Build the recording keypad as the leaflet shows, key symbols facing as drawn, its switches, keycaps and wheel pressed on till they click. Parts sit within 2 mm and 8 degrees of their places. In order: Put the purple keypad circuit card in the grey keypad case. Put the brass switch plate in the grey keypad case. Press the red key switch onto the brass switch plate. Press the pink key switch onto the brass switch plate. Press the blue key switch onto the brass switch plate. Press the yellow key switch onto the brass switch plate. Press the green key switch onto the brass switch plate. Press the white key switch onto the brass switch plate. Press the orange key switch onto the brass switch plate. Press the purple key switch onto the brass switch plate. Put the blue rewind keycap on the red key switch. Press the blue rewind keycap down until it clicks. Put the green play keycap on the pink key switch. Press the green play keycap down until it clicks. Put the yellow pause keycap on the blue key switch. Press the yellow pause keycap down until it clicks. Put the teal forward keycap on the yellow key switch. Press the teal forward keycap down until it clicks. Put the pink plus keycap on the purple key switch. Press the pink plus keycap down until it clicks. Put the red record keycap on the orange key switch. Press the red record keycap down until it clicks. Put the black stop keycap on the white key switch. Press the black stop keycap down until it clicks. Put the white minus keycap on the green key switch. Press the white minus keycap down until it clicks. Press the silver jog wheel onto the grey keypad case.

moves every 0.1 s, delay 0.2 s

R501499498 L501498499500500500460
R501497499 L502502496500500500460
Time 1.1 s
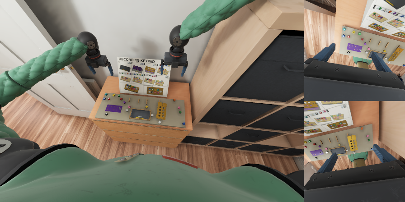C557 R533620374500600500599500490110e612475330 L423634389500600500599500490110e332595303

R501495499e508512505 L505509493500500500460
R501490499e516516503 L509522486500500500460
R501486498e523519502 L513535479500500500460
R501481498e524519501 L516544474500501500460
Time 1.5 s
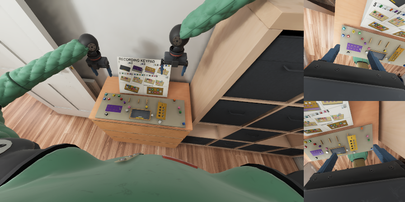C557 R533619374500600500599500490110e615477329 L424639387500600500599500490067e332597302

R501478499e525519500 L517546472501501500471
R501475499e524519499 L516547473
R501474499e523519498 L515546473
R500473499e522518498 L516545473
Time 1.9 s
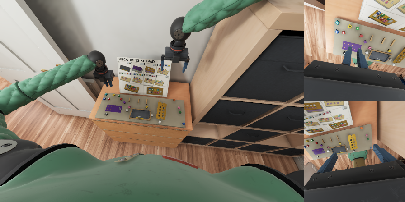C557 R533611374500600500599500490110e626483327 L430658377500600500599500489017e332603297

R501472499e516513498 L516547472500501500500
R501473499e508503497 L516544475
R501474499e502497496 L514540476
R500477498e500496497 L511530481
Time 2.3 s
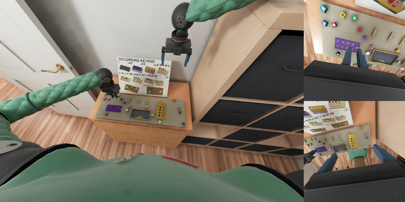C557 R532600374500600500599500490110e633485324 L436677366500600500599500488017e334611293

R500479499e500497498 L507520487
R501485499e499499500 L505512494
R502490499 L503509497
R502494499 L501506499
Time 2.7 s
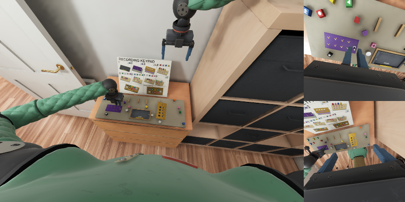C557 R532592374500600500599500490110e634482321 L440687361500600500599500488017e336616291

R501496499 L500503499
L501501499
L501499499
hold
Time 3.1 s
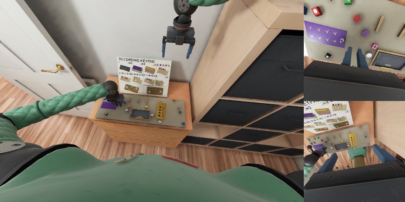C557 R532590374500600500599500490110e634482321 L439689361500600500599500488017e336617291

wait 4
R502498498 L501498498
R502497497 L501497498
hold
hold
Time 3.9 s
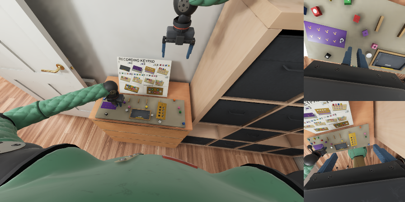C557 R533590374500600500599500490110e635482320 L440689361500600500599500488017e336617291

hold
L496498502
L490497506
L481496511
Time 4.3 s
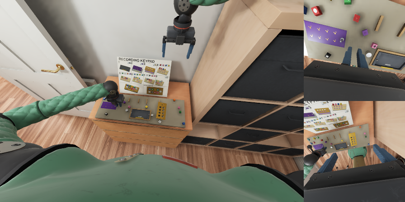C557 R533590374500600500599500490110e635482320 L439689361500600500599500488017e335616291

L477496514
L480496512
L487497507
L495499502
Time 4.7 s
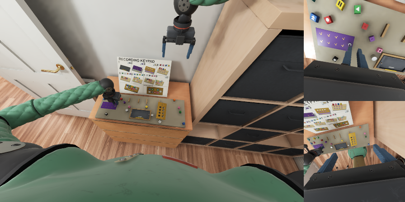C557 R533590374500600500599500490110e635482320 L431688366500600500599500488017e332612290

L499501500
hold
hold
hold
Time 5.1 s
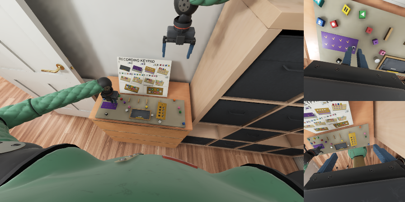C557 R533590374500600500599500490110e635482320 L429689367500600500599500488017e332611289

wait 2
L500504496
L499509493
L499511494
L500510497
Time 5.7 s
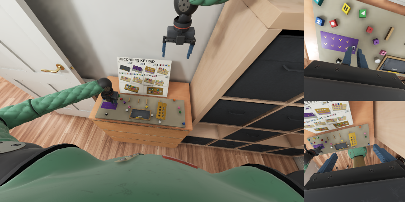C557 R533590374500600500599500490110e635482320 L429691366500600500599500488017e332612288

L501508499
L501504499500500500493
hold
hold
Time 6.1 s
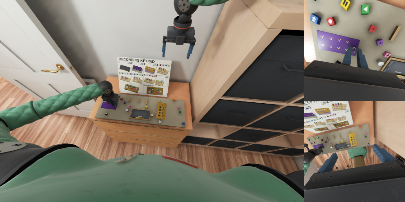C557 R533590374500600500599500490110e635482320 L429695366500600500599500488017e332613288

hold
L501498499500500500490
hold
hold
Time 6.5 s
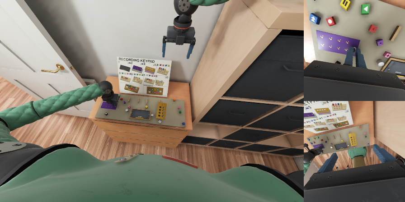C557 R533590374500600500599500490110e635482320 L429695365500600500599500488005e332613288

hold
L501497499
L501486499
L502476498
L509476496
L519484493
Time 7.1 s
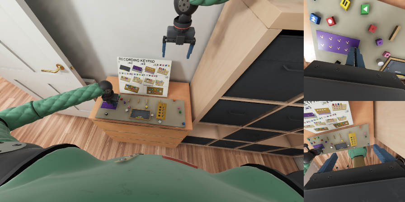C557 R533590374500600500599500490110e635482320 L429691365500600500599500488005e332611288

L536486488
L551485484e526525522
L558487482e532529525
L559491481
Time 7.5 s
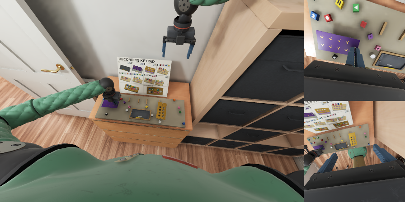C557 R533590374500600500599500490110e635482320 L439685362500600500599500488005e337617293

L559495481
R501499498 L558498481
L558501480
L558503481
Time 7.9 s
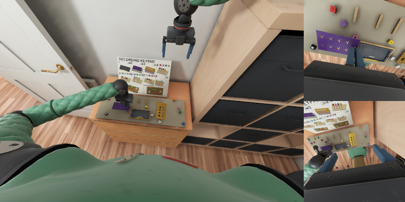C557 R533590374500600500599500490110e634482320 L463682355500600500599500488005e351630301

L554505482
L548506485e542524517
L534507489
L523507492
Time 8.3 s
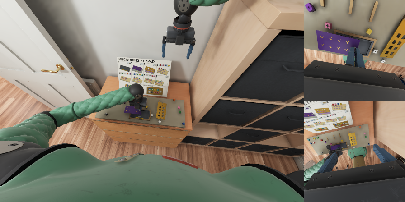C557 R532590374500600500599500490110e634482320 L485684347500600500599500488005e369643307

L510507495
L503506498
L499505499
L499503499
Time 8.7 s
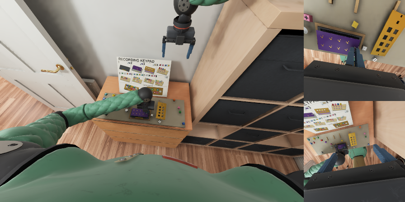C557 R532590374500600500599500490110e634481320 L493687345500600500599500488005e373646308

hold
hold
hold
hold
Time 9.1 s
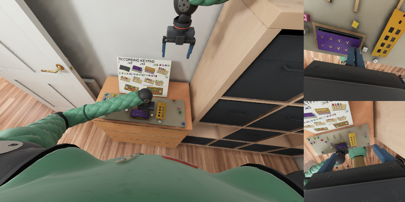C557 R532590374500600500599500490110e634481320 L493689345500600500599500488005e373646308

hold
L500503500500500501500
L500506501
L500506500
L500503500
L500501499
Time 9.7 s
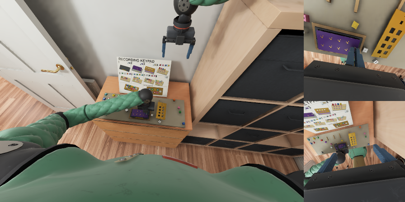C557 R532590374500600500599500490110e634481320 L493690345499600500599501488005e374646308

L500500499
hold
hold
hold
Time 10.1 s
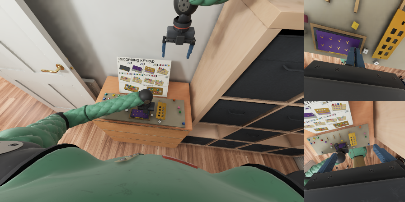C557 R532590374500600500599500490110e634481320 L493691345499600500599501488005e374646307

hold
hold
L500499499
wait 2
L499499499
L499500499501500499500
L500503499
L500505499
L500504499
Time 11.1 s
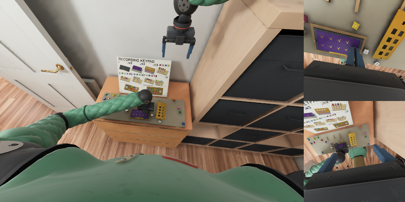C557 R532590374500600500599500490110e634481320 L493692345500600501599500488005e373646307

L500502499
hold
hold
L500495499
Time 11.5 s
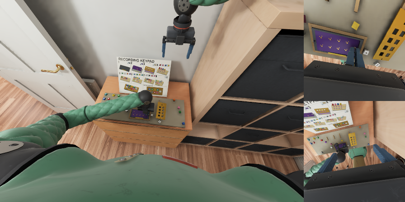C557 R532590374500600500599500490110e634482321 L493693345500600501599500488005e373647307

L500491499
L501492498500500498500
L502497497500500498500
L501501497
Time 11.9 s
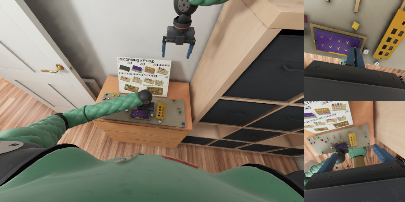C557 R532590374500600500599500490110e634481320 L493691345501600501599499488005e373646306

L501502498
L501503499
L501504499500500499500
hold
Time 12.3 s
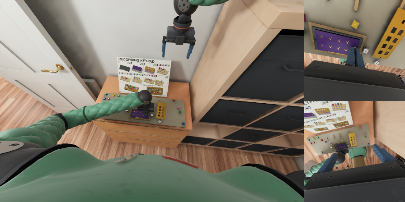C557 R532590374500600500599500490110e634482321 L493692345502600500599498488005e373647306

hold
L501500499
L501496499
L501496499501500500500
L500497500
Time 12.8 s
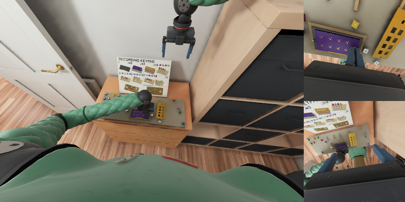C557 R532590374500600500599500490110e634482321 L493692345502600500599498488005e373647306

L500500499
L500502499
L500503499
L500504499
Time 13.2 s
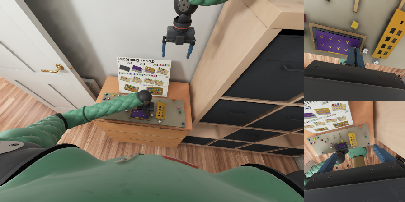C557 R532590374500600500599500490110e634481320 L493692345502600501599498488005e373647306

hold
hold
L500500499
L500496499
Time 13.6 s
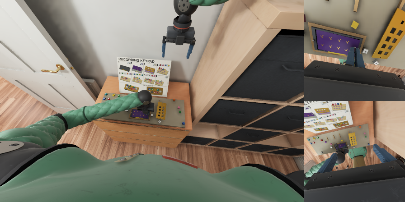C557 R532590374500600500599500490110e634482321 L493692345502600501599498488005e373647306

L500496499500499501500
L499497500501498501500
L500500500
L500502499
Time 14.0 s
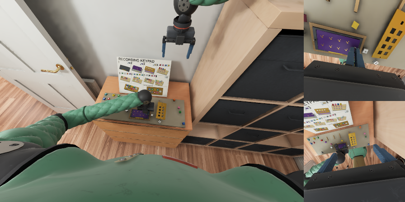C557 R532590374500600500599500490110e634481320 L493691345502600501599499489005e373647305

L500504499
L500504499
hold
hold
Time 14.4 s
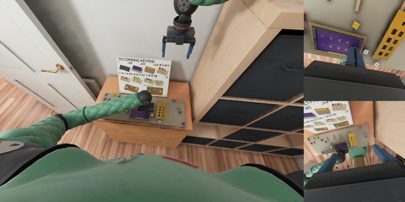C557 R532590374500600500599500490110e634481320 L493693345502600502599499490005e373647305

hold
L500499499500500500510
L500499499500500500507
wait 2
L500494500
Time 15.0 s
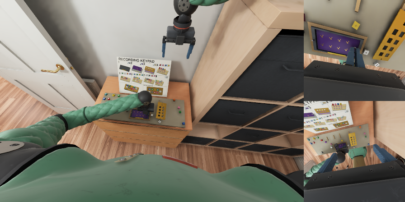C557 R532590374500600500599500490110e634481320 L493693345501600502599499490012e373647305

L500485500
L505482501500500502540e508496513
L513488503500501504540
L528495509500502505540
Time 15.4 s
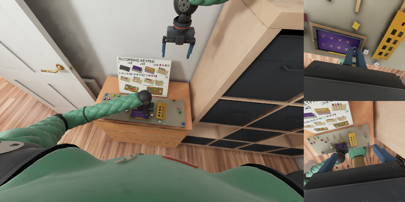C557 R532590374500600500599500490110e634481320 L493690346501600502599499490012e374646307

L546496516500502505540
L556496519500502505539
L554499518501502505500
L542503513501502505500e547498529
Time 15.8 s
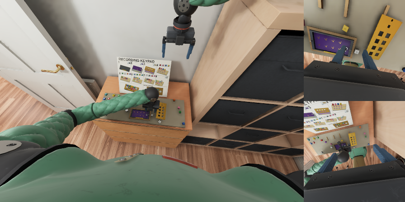C557 R532590374500600500599500490110e634482321 L507688351495600502599505488070e393650318

L527504508501502504500e531488530
L514504505501501503500e517486524
L504506501e507493511
L500506500
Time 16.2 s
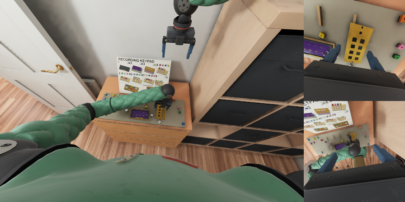C557 R532590373500600500599500490110e633481320 L521689355488599503598513485080e406647328

L498505499
L499502499
hold
hold
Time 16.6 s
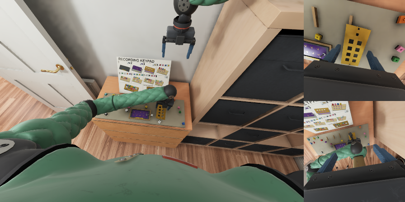C557 R532590373500600500599500490110e634481320 L522692356487599503598513485080e407647328

hold
hold
hold
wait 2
L498499499
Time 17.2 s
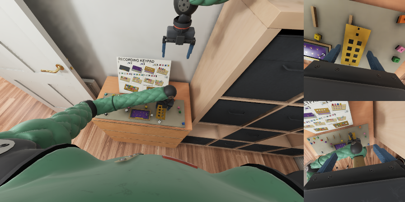C557 R532590373500600500599500490110e634481320 L522692356487599503598513485080e406647328

hold
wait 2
L498505500
L497510500499501500500
L496511499
